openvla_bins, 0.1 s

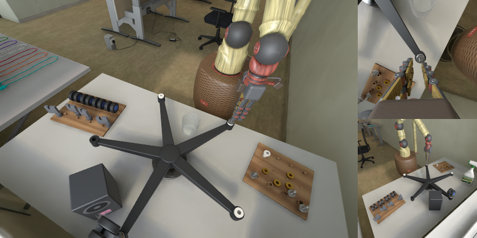R 242 -22 666, -5 62 78, 4 -78 63, 21. Base. Camera 679, 6 -63 -78

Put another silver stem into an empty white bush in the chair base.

139 140 120 128 127 127 41 128 128 128
